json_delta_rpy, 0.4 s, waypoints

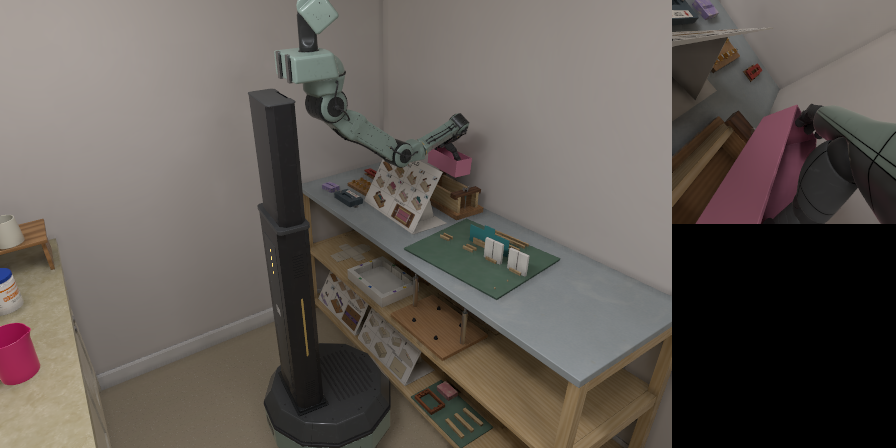R 799 244 244, 39 8 -92, -1 100 8, 115, tips 21 -31 136, 27 154 127, 5 154 128, -16 155 123. Base. Camera -575 -1562 1080, 35 81 -47, 91 -42 -5

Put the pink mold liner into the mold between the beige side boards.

{"arm": {"position": {"x": -1.0, "y": -3.7, "z": -30.5}, "rotation": {"roll": -2.2, "pitch": -1.9, "yaw": -0.4}, "thumb": {"thumb_x": 6.8, "thumb_y": -35.0, "thumb_z": -37.0}, "index": {"index_x": 1.9, "index_y": 19.0, "index_z": -16.9}, "middle": {"middle_x": -3.7, "middle_y": 24.9, "middle_z": -17.5}, "ring": {"ring_x": 0.0, "ring_y": 0.4, "ring_z": 0.1}}, "base": {"forward": -0.1, "left": 0.0, "turn_left": 0.0}}
